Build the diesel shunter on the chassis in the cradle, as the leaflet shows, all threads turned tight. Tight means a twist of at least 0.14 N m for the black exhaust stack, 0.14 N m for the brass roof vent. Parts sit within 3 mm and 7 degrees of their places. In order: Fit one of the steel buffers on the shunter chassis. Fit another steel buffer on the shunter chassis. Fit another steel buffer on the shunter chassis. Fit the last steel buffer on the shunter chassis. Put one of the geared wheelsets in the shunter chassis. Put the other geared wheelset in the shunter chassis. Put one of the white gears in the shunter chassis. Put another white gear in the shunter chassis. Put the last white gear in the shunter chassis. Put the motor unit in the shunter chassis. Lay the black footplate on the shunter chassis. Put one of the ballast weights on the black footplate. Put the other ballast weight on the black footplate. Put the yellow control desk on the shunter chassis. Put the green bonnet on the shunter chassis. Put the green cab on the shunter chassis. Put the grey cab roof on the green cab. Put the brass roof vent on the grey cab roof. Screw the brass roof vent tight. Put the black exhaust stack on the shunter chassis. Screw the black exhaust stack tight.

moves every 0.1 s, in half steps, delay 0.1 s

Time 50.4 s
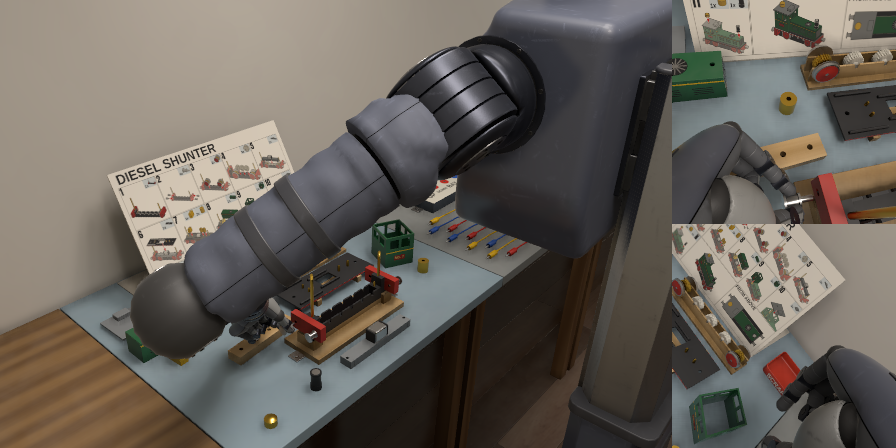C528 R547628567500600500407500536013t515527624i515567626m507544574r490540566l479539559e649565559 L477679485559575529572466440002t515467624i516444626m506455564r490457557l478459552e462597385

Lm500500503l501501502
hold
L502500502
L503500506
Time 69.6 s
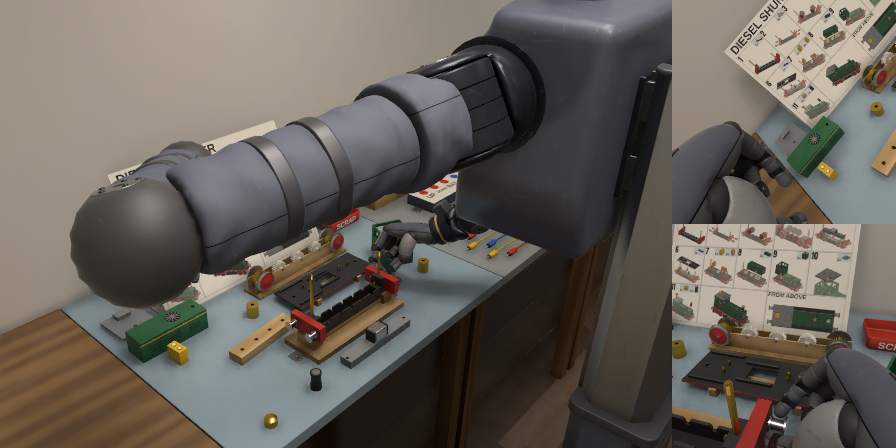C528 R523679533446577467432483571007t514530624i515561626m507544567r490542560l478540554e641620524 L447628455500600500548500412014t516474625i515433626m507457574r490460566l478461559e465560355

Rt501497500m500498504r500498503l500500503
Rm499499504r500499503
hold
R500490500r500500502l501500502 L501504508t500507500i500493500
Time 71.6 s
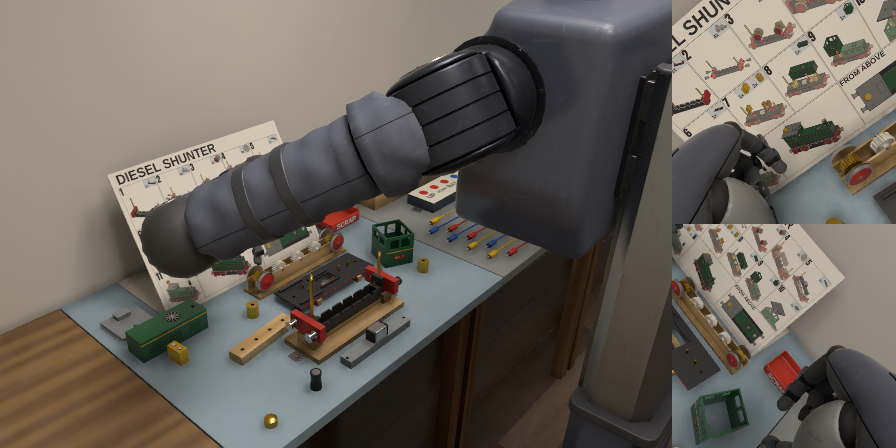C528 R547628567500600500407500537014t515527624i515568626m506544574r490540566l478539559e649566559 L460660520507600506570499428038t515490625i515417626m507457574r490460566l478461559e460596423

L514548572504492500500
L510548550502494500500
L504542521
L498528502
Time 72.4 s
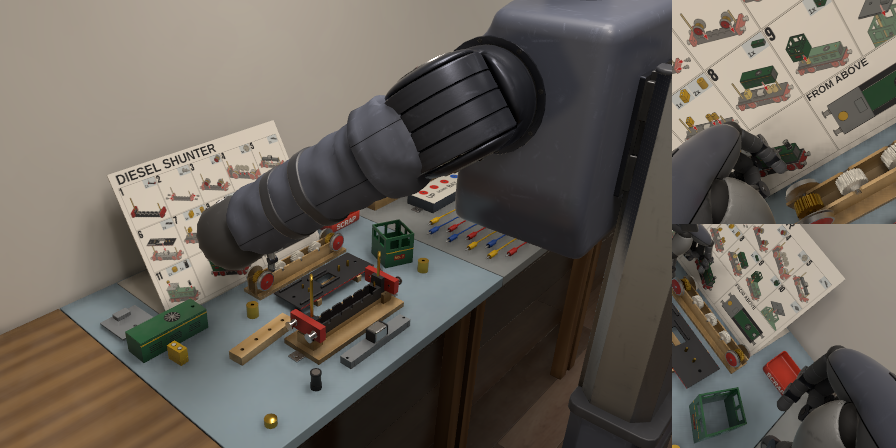C528 R547628567500600500407500537014t515527624i515568626m506544574r490540566l478539559e649566559 L462673533507599508574500432038t515490625i515417626m507457574r490460566l478461559e468603435

hold
L498514500e503500506
L498532502e509506509
L498538502e513512510
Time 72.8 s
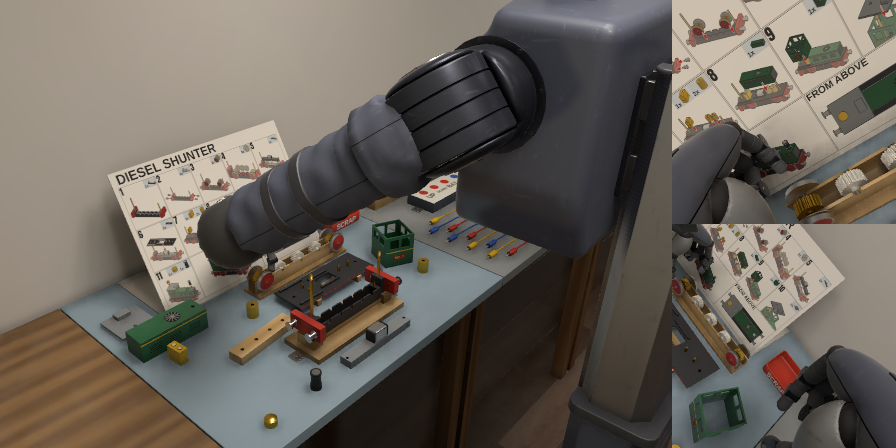C528 R547628567500600500407500537014t515527624i515568626m506544574r490540566l478539559e649566559 L462675533507599508574500432038t515490625i515417626m507457574r490460566l478461559e469603436

L500534500e513512506
L500520498
L502508498
hold
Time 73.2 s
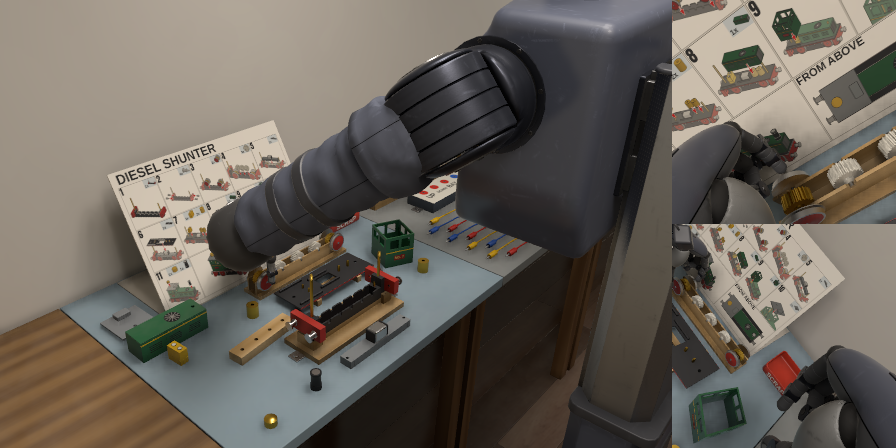C528 R547628567500600500407500537014t515527624i515568626m506544574r490540566l478539559e649566559 L462681533507599508574500432038t515490625i515417626m507457574r490460566l478461559e471605437

Lt500496500i500504500
Lt500495500
Li500504500
Lt500496500i500505500
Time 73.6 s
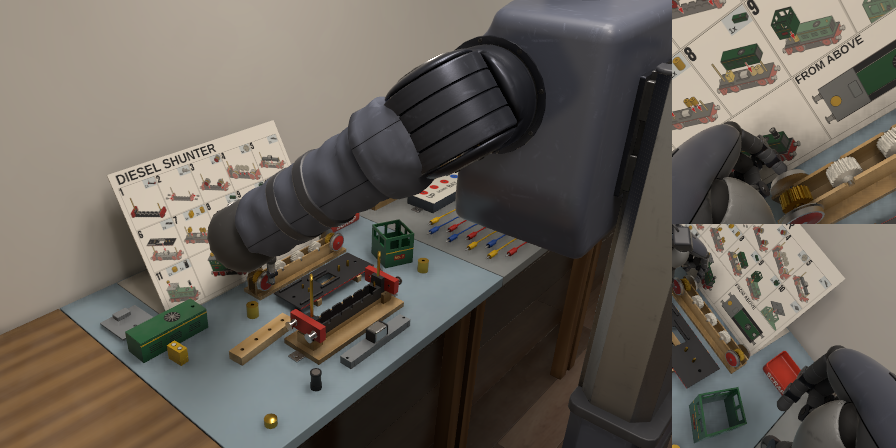C528 R547628567500600500407500537014t515527624i515568626m506544574r490540566l478539559e649566559 L462681533507599508574500432032t515486625i515421626m507457574r490460566l478461559e471605437

Lt500497500i500505500
Lt500496500i500506500
Lt500495500i500506500
Li500501500
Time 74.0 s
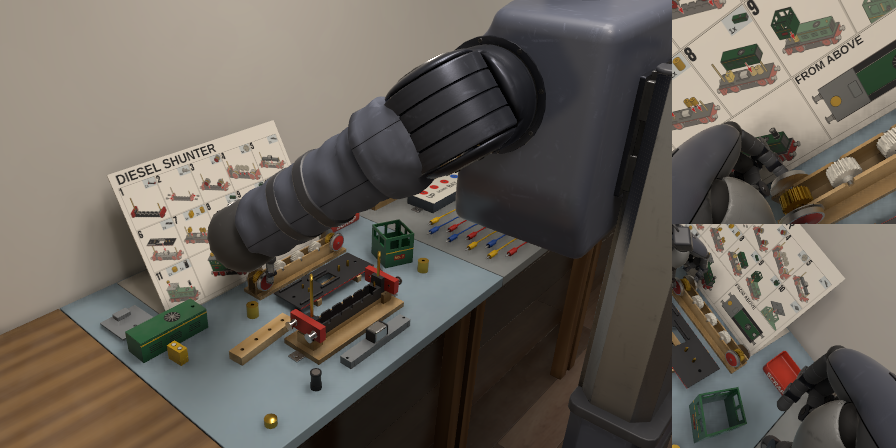C528 R547628567500600500407500537014t515527624i515568626m506544574r490540566l478539559e649566559 L462681533507599508574500432026t516482625i515426626m507457574r490460566l478461559e471605437

Lt500495499
Li501507499
Lt500490498i501514497m500500497r500500497l501500498
Lt501487497i502519496
Lt501486497i502517496m500500497r500500497l501500497
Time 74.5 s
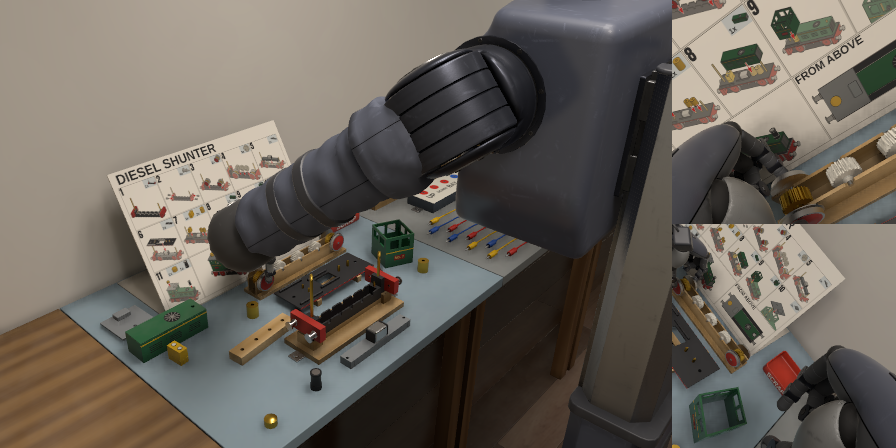C528 R547628567500600500407500537014t515527624i515568626m506544574r490540566l478539559e649566559 L462681533507599508574500432023t515480624i515428626m507457572r490460564l479461558e471605437

Lt501485497m500500497r500500497
Lm500500497r500500497l500500498
Lm500500497r500500497l500500498
hold
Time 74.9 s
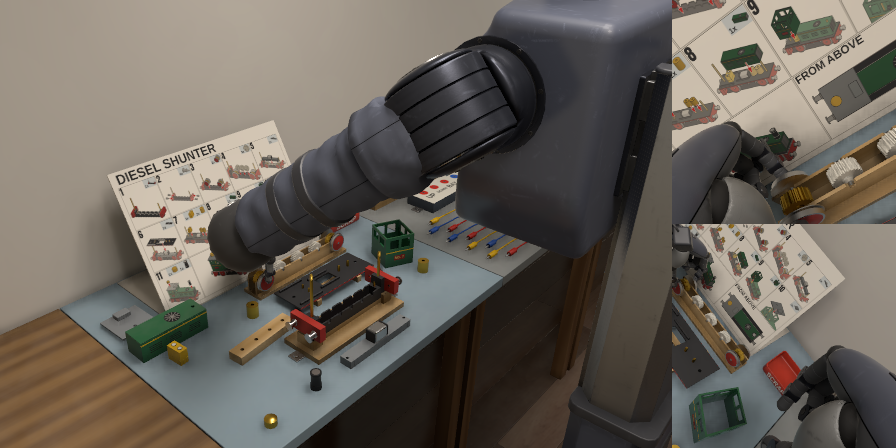C528 R547628567500600500407500537014t515527624i515568626m506544574r490540566l478539559e649566559 L462681533507599508574500432022t516480624i516428626m507457568r490460561l479460555e471605437

L500496500m500500497r500499497l500499498
L500486500
L500472500m500500497r500499498l500499498
L502456498
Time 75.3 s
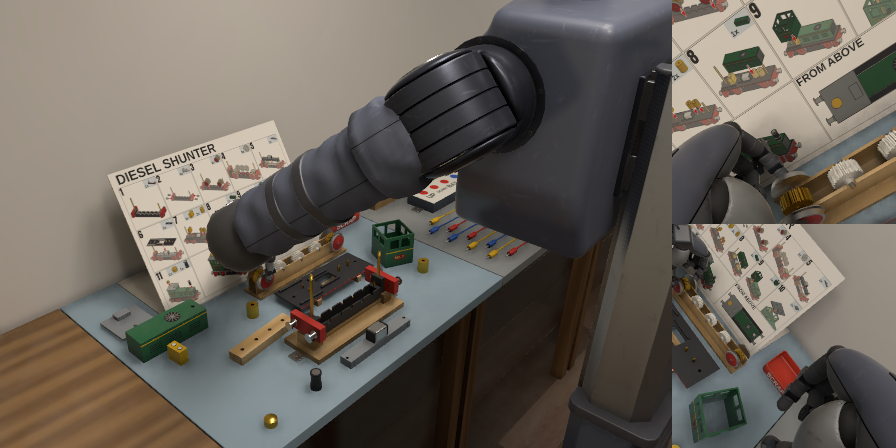C528 R547628567500600500407500537014t515527624i515568626m506544574r490540566l478539559e649566559 L462678534507599508574500432022t515480624i516428626m507457565r490459558l479459553e470604436

L511448495m500499498r499499498l500499498
L542458485
L577472475e496506481
L594484469m500499499r500498499e504512484
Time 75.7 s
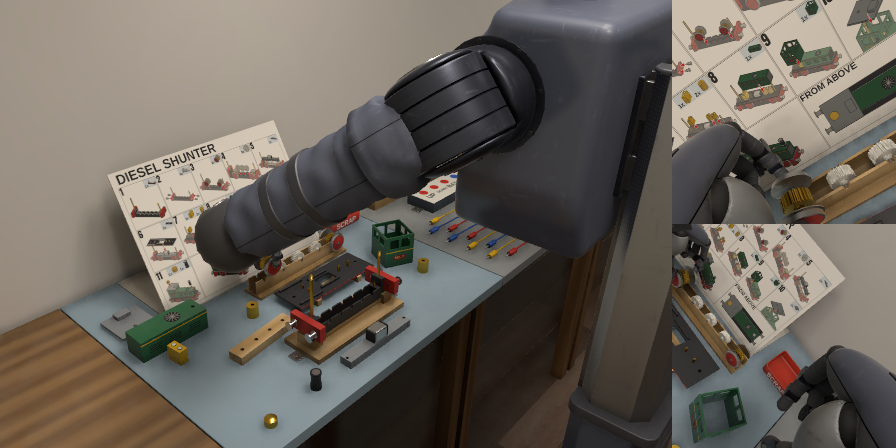C528 R547628567500600500407500537014t515527624i515568626m506544574r490540566l478539559e649566559 L471670530507599508574500432023t515480624i516428626m507456563r490458556l478458551e468604433

L598488467500502500500e512518487
L599492465e517524490
L599492465e521524496
L598492467e524524503
